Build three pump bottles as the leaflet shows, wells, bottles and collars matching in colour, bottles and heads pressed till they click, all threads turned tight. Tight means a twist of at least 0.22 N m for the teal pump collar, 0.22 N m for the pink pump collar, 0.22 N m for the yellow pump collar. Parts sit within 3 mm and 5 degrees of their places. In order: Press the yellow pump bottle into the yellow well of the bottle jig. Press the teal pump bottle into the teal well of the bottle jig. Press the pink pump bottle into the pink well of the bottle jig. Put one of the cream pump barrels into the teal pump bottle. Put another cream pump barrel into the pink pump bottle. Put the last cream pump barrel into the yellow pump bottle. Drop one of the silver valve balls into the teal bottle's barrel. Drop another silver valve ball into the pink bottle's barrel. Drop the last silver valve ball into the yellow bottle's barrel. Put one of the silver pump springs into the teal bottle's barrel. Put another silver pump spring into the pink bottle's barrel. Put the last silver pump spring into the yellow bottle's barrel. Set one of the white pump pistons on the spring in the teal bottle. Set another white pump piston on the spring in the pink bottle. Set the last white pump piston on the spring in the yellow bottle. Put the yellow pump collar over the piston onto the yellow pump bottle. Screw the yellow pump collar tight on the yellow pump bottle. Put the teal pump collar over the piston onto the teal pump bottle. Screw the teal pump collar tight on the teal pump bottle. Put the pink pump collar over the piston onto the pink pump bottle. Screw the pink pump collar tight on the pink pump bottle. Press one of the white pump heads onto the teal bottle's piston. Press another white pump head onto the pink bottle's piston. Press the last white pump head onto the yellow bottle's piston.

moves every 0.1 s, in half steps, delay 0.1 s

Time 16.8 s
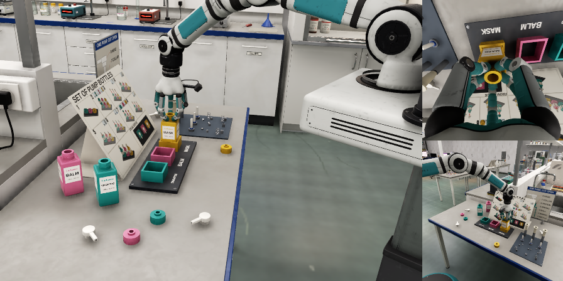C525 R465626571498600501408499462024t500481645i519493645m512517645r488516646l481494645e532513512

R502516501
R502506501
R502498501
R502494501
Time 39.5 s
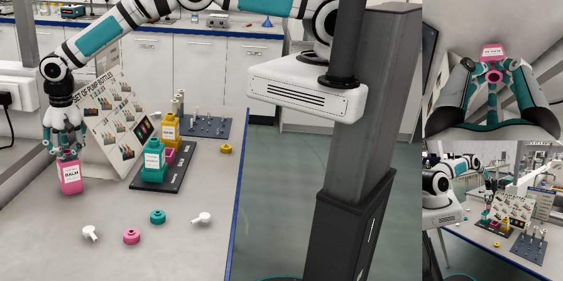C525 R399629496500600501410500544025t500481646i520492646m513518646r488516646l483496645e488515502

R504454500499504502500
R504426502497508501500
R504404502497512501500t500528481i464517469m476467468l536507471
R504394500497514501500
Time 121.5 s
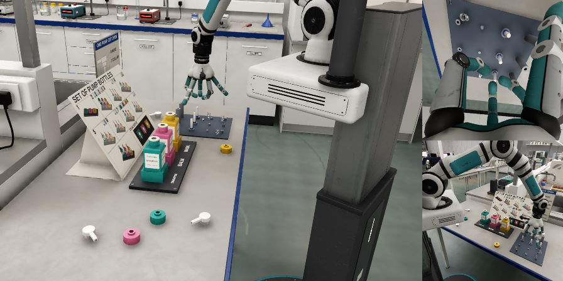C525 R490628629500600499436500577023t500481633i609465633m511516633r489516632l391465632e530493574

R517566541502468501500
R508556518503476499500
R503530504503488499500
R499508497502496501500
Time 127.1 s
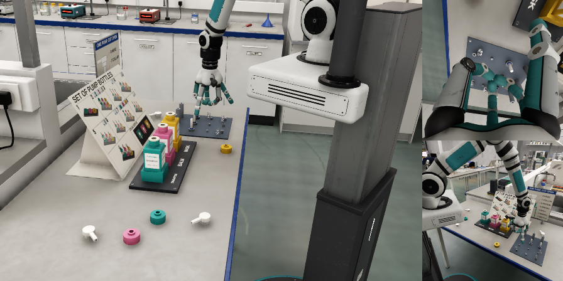C525 R499628606500600500428500570003t500492631i593470644m506507632r493508632l403468642e531476562

R447458421498522499500
R436460429498522499500
R427462438497520501500
R422466442497520501500
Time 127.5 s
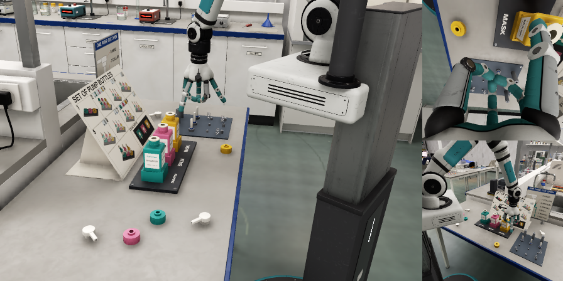C525 R487617586500600501442500582003t500492631i593470644m506507632r493508632l405469643e528468549

R420476446499520502500
R424490448499520502500
R446514462500516500500
R468530478500512500500t500516484m486488484l495499497
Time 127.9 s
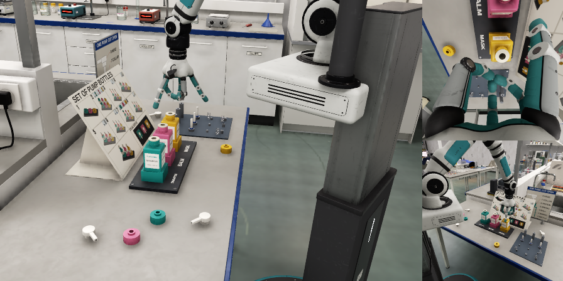C525 R471612574500600501454500589003t500492631i593470644m506507632r493508632l405469643e522468541

R489524492
Rt500514487i498501501m487490487r511488487l496499498
Rt500511490m489493489r510490489
R504496500499500502500
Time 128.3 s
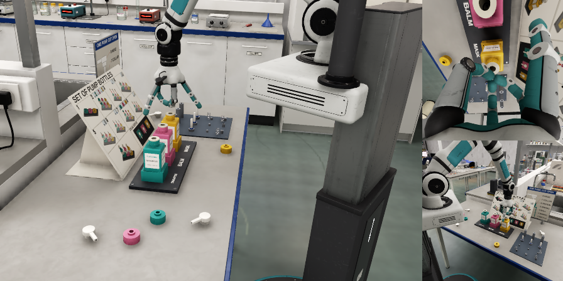C525 R464617570501600500461500592003t500492631i593470644m506507632r493508632l402468641e517472540

R502498501
Rl501500500
R502502501
R504514502l502501501
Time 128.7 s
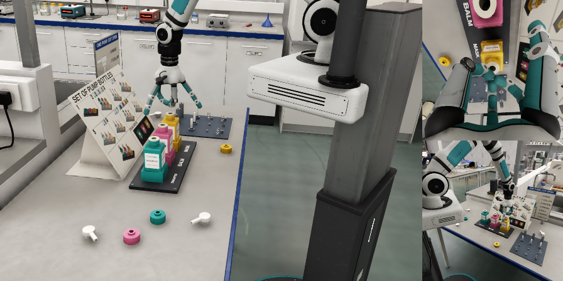C525 R464617570500600500461500592003t500492631i591470645m505508631r493509632l402468641e517472540

R505526503l504501502
R505528503
R504524502t500509493m492493493r508492492
R504514500t500503498m497498498r503497498l499500499
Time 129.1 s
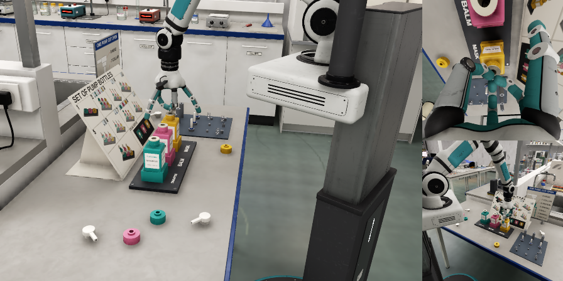C525 R465622570500600500461500592003t500492631i591470645m505508631r493509632l406469643e515475542

Rt500499500m500501500r499500500l497499499
hold
R502498501t500499499m501501499r500501499
Rr500501500
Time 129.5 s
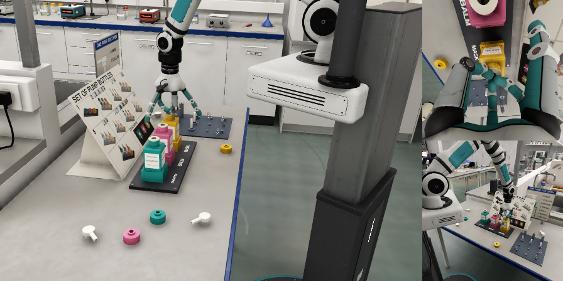C525 R465624570500600500461500592005t500490632i591470645m505509632r492509632l403468642e514476542

Rt500496500i505498497m502503500r499503500l497499497
Rt500493501i512496492m504504501r497505500l492497494
Ri513496492r498504500l490497492
Ri513496491m503503501l490497492
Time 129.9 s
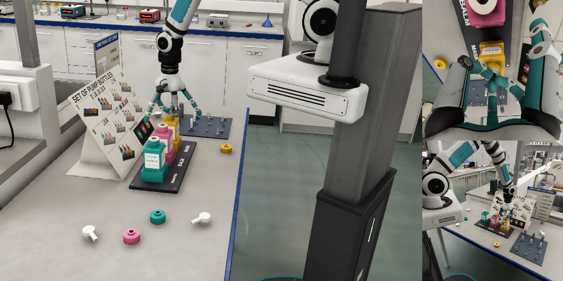C525 R465624570500600500461500592012t500486632i595469642m508511632r491512632l400467640e514476543

Ri511497491l492498493
Ri508497493l494498495
hold
Rl498499498
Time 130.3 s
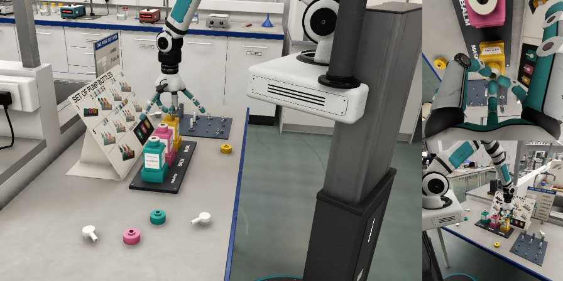C525 R465624570500600500461500592019t500483632i610464632m510514633r490514632l389464631e514476543

Ri501500499
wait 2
R504498500
hold
R504498502
hold
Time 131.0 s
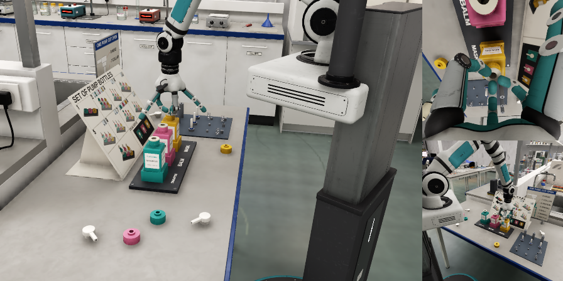C525 R465624570500600500461500592019t500483632i612464629m510514633r490514632l388463629e514476543

hold
hold
R504472500500498500500t500497500m502502500r498503500
R512450502500494500500
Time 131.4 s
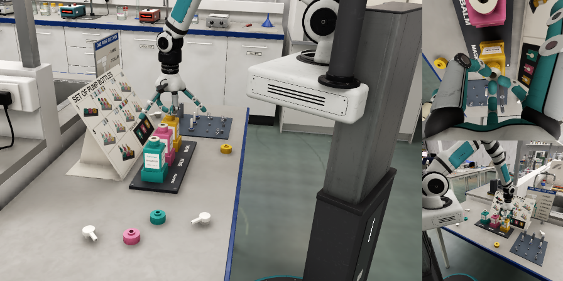C525 R465623571500600500461500592019t500483632i612464629m510514633r490514632l388463629e514476543

R542452511500488500500
R572472518500484500500
R587500524499482502500
R590524528500482500500
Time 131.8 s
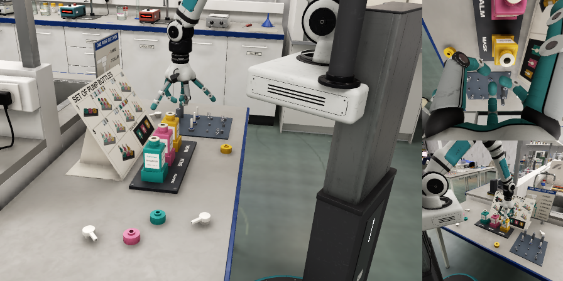C525 R473615573500600500453500588025t500480632i612464629m512516633r488517632l388463629e522468542

R586534535501480498500
R581538544500480500500
R574538556500482500500
R567538566500482500500
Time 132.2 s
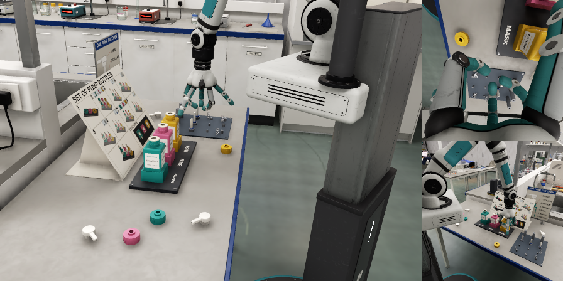C525 R492622581499600500441500580025t500480632i612464629m512516633r488517632l388463629e528469550

R556540573500480500500
R547542577503480499500
R539550571503482499500
R534558559501484498500
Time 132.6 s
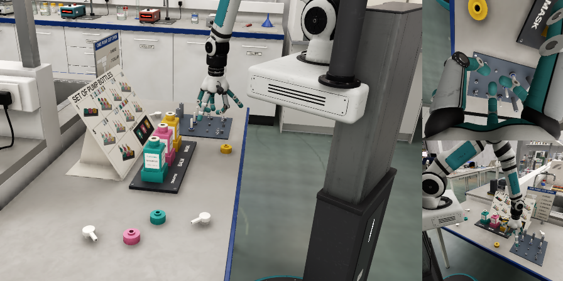C525 R505633599500600500428500569025t500480632i612464629m512516633r488517632l388463629e532477563

R523558537500486500500
R511548517502488501500
R504526505
R502506501
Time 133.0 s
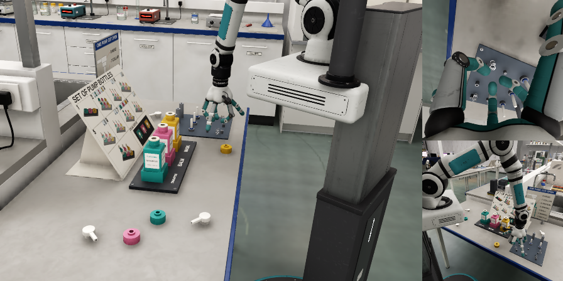C525 R509645606500600499421500562025t500480632i612464629m512516633r488517632l388463629e532488573

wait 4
R501498498
hold
hold
R500522500
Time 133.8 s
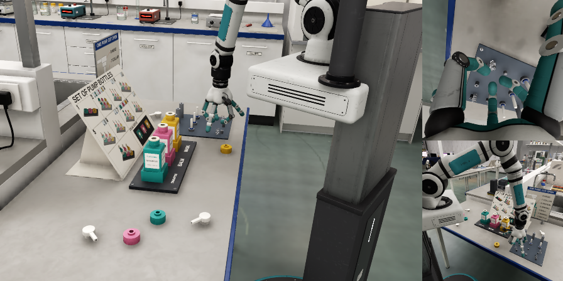C525 R509645606500600500421500562025t500480632i612464629m512516633r488517632l388463629e532489573

R500544500500498500500
R500548500
R499540502
R503522499
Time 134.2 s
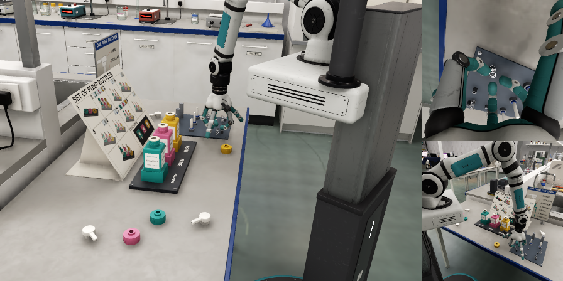C525 R509652607500600500421500561025t500480632i612464629m512516633r488517632l388463629e530495576

hold
hold
Rt500502500m499499500r501499500
Rt500505500m497496500r503496500
